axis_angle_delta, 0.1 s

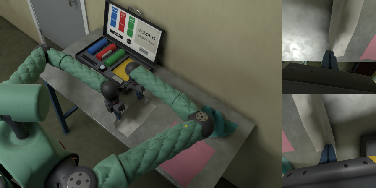R 714 11 61, 0 -25 -97, 0 97 -25, 2. L 531 11 61, 0 -26 -97, 0 -97 26, 2. Base. Camera -34 -569 1317, 49 37 -79, 64 -77 3

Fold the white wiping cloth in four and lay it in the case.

right position: 0.0 1.8 -1.5; rotation: -0.96 -0.14 0.23 2.2; gripper: 0.5
left position: -0.1 1.8 -1.5; rotation: -0.98 -0.20 0.00 1.7; gripper: 0.5
base: 0.0 0.0 0.0
